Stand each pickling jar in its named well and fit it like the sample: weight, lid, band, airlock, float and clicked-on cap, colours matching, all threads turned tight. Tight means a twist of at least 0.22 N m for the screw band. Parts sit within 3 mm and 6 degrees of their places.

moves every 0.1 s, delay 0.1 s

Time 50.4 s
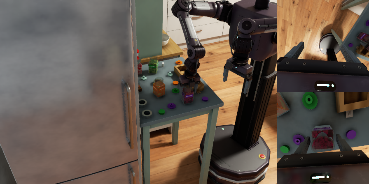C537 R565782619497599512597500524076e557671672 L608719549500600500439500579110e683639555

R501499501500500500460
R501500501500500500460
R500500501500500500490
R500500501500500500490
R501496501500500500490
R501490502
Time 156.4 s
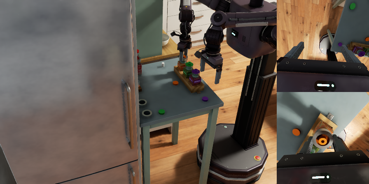C537 R566768695500600500560500580057e575678765 L581719569500600500457500590110e656639561

R501500501500554500500e499500498
R501500501500555500500
R501500501500555500500
R501500501500555500500e498500496
R501500501501555500500
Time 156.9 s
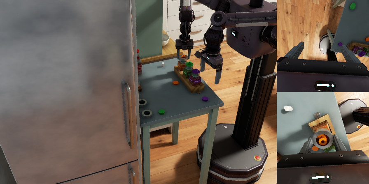C537 R566768695500600499599500488057e575680766 L581719569500600500457500590110e656639561

R501500501500555500500
R501500501500554500500
R501500501500548500500e498498496
R501500500500539500500
R501500500500523500500
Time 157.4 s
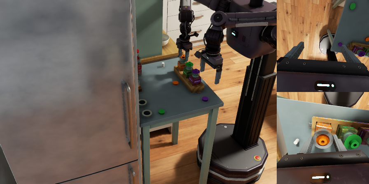C537 R566769695500600500545500410057e575680765 L581719569500600500457500590110e656639560

hold
R501500501500501500500
hold
R502500500500500500511
hold
hold
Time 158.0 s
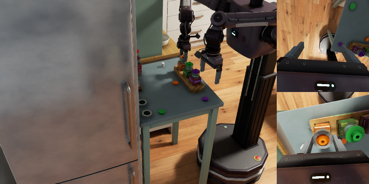C537 R566769695500600500525500403057e575680765 L581719569500600500457500590110e656639561

hold
hold
R501499500
R501499500500498500500
R500499500500487500500
R501499500500474500500
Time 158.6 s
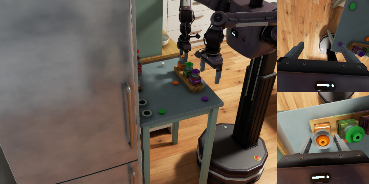C537 R566769695500600500527500404068e575680765 L581719569500600500457500590110e656639561

R501499500500461500500
R501500500500452500500e498497497
R502500500500449500500
R502499500500449501500
R502499500500449500500e498497497
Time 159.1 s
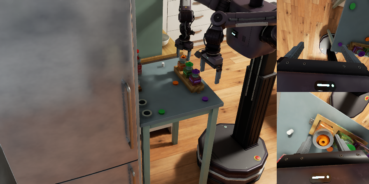C537 R566769695500600500585500447068e574679765 L581719569500600500457500590110e656639561

R501499500500448500500
R500499500500448500500
R501500500500448500500e499497500
R501499500500448500500
R502499500500448501500
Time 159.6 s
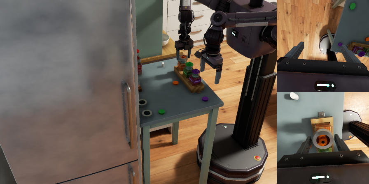C537 R566769695500600500595500531068e575679765 L581719569500600500457500590110e656639560

R502499501500448500500e499497499
R501499501500448500500
R500499500500449500500
R501500500500449500500
R502499500500448500500e499496498
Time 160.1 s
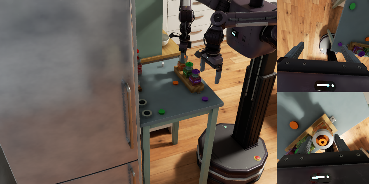C537 R566769696500600500517500598068e575678765 L581719569500600500457500590110e656639560

R502499500500448500500
R501499500500448500500
R501499500499449500500e500496499
R501499500499449500500
R501499500500448501500
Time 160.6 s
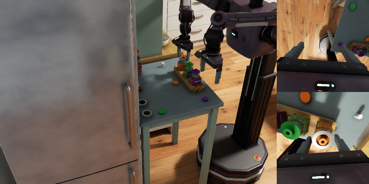C537 R566769696501600500428500569068e575677765 L581719569500600500457500590110e656639561

R501500500500448501500
R501500500500448500500
R501499500500448500500e499495498
R501499500500450500500
R502499500500455500500
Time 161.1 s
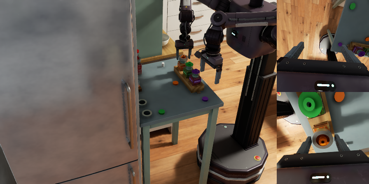C537 R566769696500600500402500478068e575676765 L581719569500600500457500590110e656639561

R502499500500463500500
R501499500500479500500
R501500500500493500500
hold
hold
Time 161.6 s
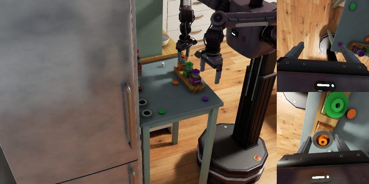C537 R566769695500600500427500431068e575676764 L581719569500600500457500590110e656639561

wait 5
R501499500500500500460
R501499500500500500460
R501499500500500500460
hold
hold
R501499500500500500460
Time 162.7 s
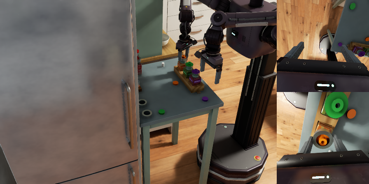C537 R566769695500600500427500432057e575676764 L581719569500600500457500590110e656639561

R501499500500500500490
R501499500500500500490
R501499500500507501490
R501500500500519501500
R501500500500533500500e498497496
R501500500500544500500
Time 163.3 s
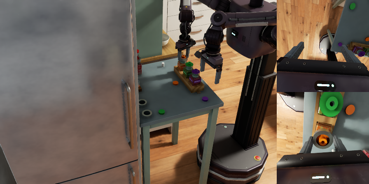C537 R566769695500600500415500447057e575676764 L581719569500600500457500590110e656639561

R501500500500549500500
R501500500500551500500
R501500500500552500500e498499496
R501500500500552500500
R501500500500552500500
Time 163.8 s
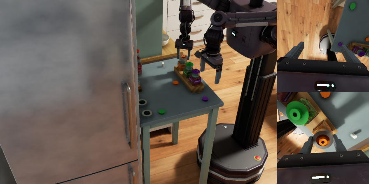C537 R566769695500600500407500537057e575676765 L581719569500600500457500590110e656639561

R501500500500552500500
R501500500500552500500e498500497
R501500500500552500500
R501500500500552500500
R501500500500552500500
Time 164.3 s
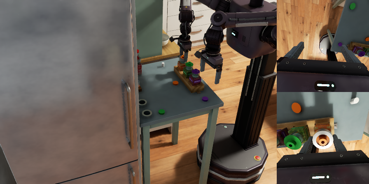C537 R566769695500600500480500598057e575678765 L581719569500600500457500590110e656639561

R501500500500551500500e498499498
R501500500500551500500
R501500500500552500500
R501500500500552500500e499499500
R501500500500552500500
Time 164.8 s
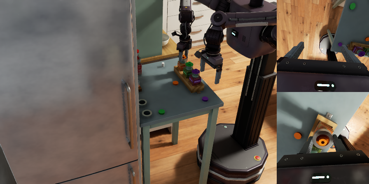C537 R566769695500600500570500572057e574679765 L581719569500600500457500590110e656639560

R501500500500552500500
R501500500499552500500
R501500500500552500500e498500498
R501500500500552500500
R501500500500552500500
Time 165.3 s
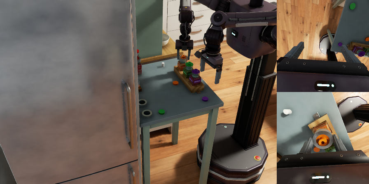C537 R566769695500600500598500482057e574679765 L581719569500600500457500590110e656639561

R501500500500552500500e499499500
R501500500500552500500
R501500500500549500500
R502500500500544500500
R502500500500533500500
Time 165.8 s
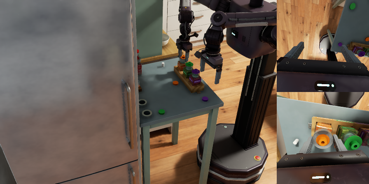C537 R566769695500600500546500411058e574680765 L581719569500600500457500590110e656639561

R502499500500516500500
hold
hold
R501499500500504501518
hold
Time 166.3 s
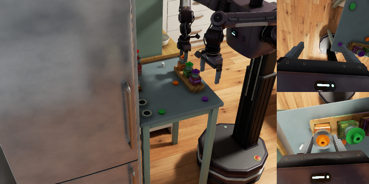C537 R566769695500600500528500404057e574681765 L581719569500600500457500590110e656639561

R501499500500503500500
hold
hold
hold
hold
hold
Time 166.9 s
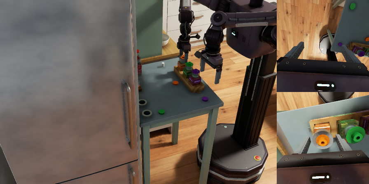C537 R566769695500600500525500403074e574681765 L581719569500600500457500590110e656639561

R501489500
R501479500e502491500
R500479499500499500500
R499485497500497500500
R495492491500494499500
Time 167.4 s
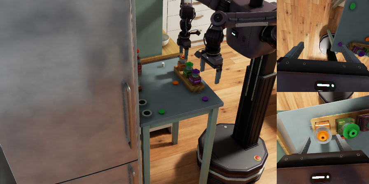C537 R566762695500600500526500404074e576678766 L581719569500600500457500590110e656639561

R490497485501490499500
R481503475502480497500
R474507466502470496500
R472510463503463496500e472485447
R474511466503460496500e477488443
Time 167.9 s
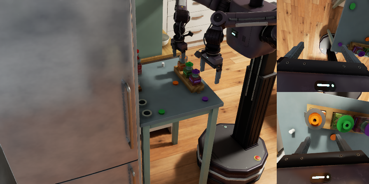C537 R556763683505600504560500420074e566673752 L581719569500600500457500590110e656639561

R476510469504459497500e482491443
R477510471505458498500
R477509473505457499500
R476509474505457499500
R476509474506457500500e500496448
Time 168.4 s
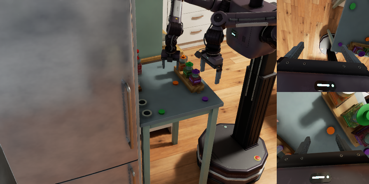C537 R542769666502599516599500487074e557668722 L582719569500600500457500590110e657639561

R476509474506457502500
R476508473505456503500
R476509473505457503500
R474509473504457504500e504508471
R474509472504457505500e501515480
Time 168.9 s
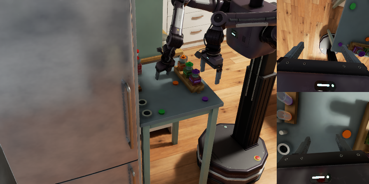C537 R528775651483596522577500563074e558668698 L582719569500600500457500590110e657639560

R473509470503457506500e498520489
R473510468502458506500e497521495
R472510465501459506500e496525498
R471511463500460506500e495530500
R468512461499462506500e497530495
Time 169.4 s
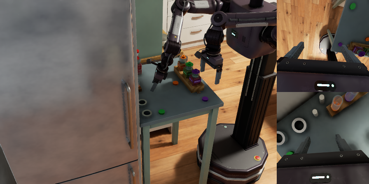C537 R512780632462593504508500600074e558677691 L582719569500600500457500590110e657639560

R468513460498467505500e501529487
R474513466498478503500e506527479
R481512475499490502500e510528478
R490508487
R497504497
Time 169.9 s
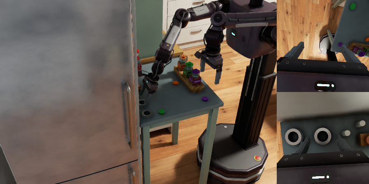C537 R498788614459590486467500594074e559692684 L581719569500600500457500590110e657639560

R499500501
R500500503499500500500
hold
R501500502
hold
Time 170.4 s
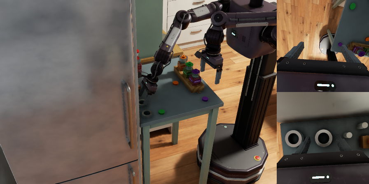C537 R497789613459590485467500594074e560694683 L582719569500600500457500590110e657639560

hold
hold
hold
R501499503
R501499504
hold
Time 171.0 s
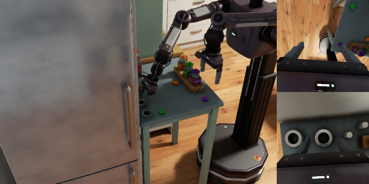C537 R498789614459590485467500594074e560694683 L582719569500600500457500590110e657639560

hold
hold
R501504501
R501510501
R502513502
R501511502
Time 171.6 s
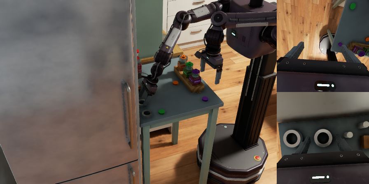C537 R498791614459590485467500594074e560695683 L582719569500600500457500590110e657639560

R501508502
R501505502
hold
R502500501
hold
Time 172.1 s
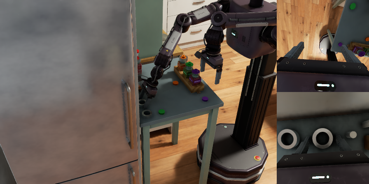C537 R497795614459590485467500594074e561698682 L582719569500600500457500590110e657639560

hold
R501499502500500500460
R501499502500500500460
R501499502500500500460
hold
R501499502500500500460
R501499502500500500460
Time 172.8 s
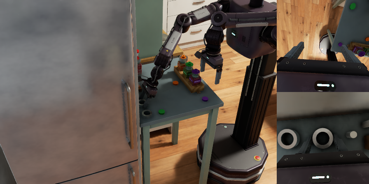C537 R497795614459590486467500594058e561698682 L582719569500600500457500590110e657639560

R502498502500500500490
R502494502500499500490
R503489503500498500490
R508485507500495500500
R515483513500491499500
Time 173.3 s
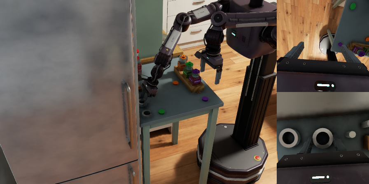C537 R498793614459590485466500594057e560696683 L581719569500600500457500590110e657639560

R526479521500483498500e485480543 Le497501501
R535475527501475498500e486478553
R539476530502468498500e492476554
R540478529502465497500e498476548
R540481528503463497500e502478541
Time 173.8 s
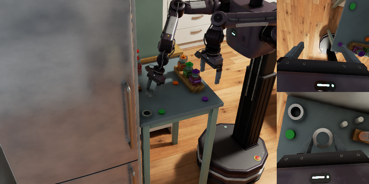C537 R512782625469591473433499575057e554684708 L581719569500600500457500590110e657639560

R539481527503462497500
R538482527504461498500
R537482528504460499500
R537482529504460499500e507490523
R537482529504461499500e507493521
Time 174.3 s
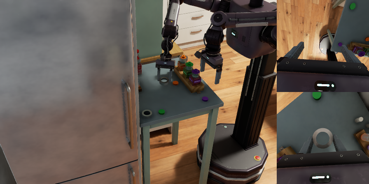C537 R533772640495594466401499513057e557672728 L581719569500600500457500590110e657639560

R536482530504461500500e506496517
R536481531504461501500
R537480532504463501500
R539481533504464501500e509489514
R540481534503467501500e510495518
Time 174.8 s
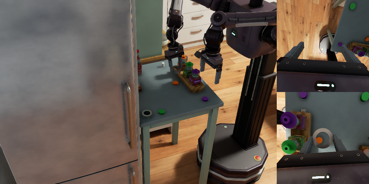C537 R553762656515596476417499444057e562667740 L581719569500600500457500590110e657639560

R541482535502471501500
R537489532502479501500
R530497526501488501500
R518503516501494500500
R508505507
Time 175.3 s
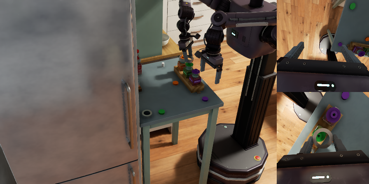C537 R573755673520597488451499413057e568666752 L582719569500600500457500590110e657639561

R503505502
R501503500
R501502500
hold
hold
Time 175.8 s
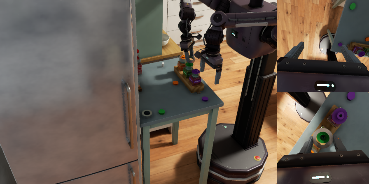C537 R574757674521597489452500412057e568668753 L581719569500600500457500590110e656639561

hold
hold
hold
hold
R502500499
hold
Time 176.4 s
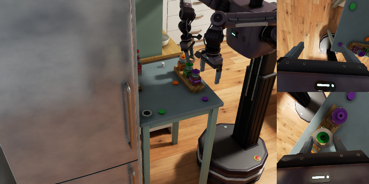C537 R574758674521597489452500412057e568668753 L581719569500600500457500590110e656639561

hold
hold
R501504500
R501509500
R501511500
R501510500
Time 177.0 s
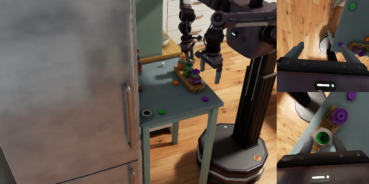C537 R575760674521597489452500412057e567668752 L581719569500600500457500590110e656639561

R501509500
R501506501
R499504502e498506500
R497502503e498510502
R497501502498500497500e500508505
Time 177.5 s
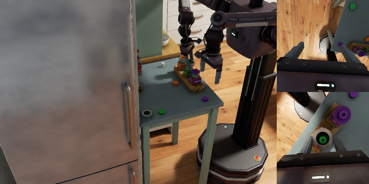C537 R574764674521597489452500412057e566671752 L581719569500600500457500590110e656639561

R498501502496500493500
R499502502496500492500
R500502501496500493500
R500502500496500493500
R501501500496500493500
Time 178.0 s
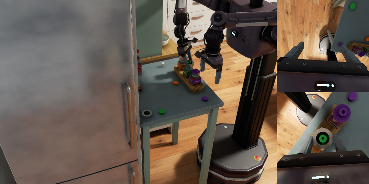C537 R573765675532593483452500412057e568675755 L581719569500600500457500590110e656639560

R502501500
R502500500499501499500
R502500500
R502500500500500500500
hold
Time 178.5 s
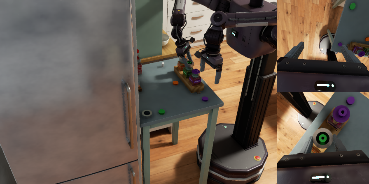C537 R573766675538590479452500412057e568677757 L581719569500600500457500590110e656639560

R501499500
hold
R501501500
R502502500
R502502500
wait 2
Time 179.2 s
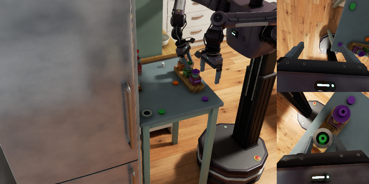C537 R573767675538590479452500412057e568677756 L581719569500600500457500590110e656639560

R501500500500500500511
hold
hold
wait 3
R502500500501499502500
R502500500503497506500
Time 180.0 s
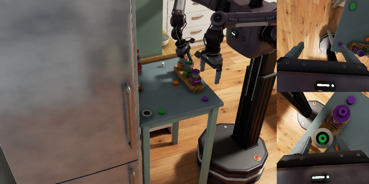C537 R573767675538590479452500412068e568677756 L581719569500600500457500590110e656639560

R501500500505495510500
R501500500506493514500
R501500499507492516500
R501500500507492517500
R501500500506493516500
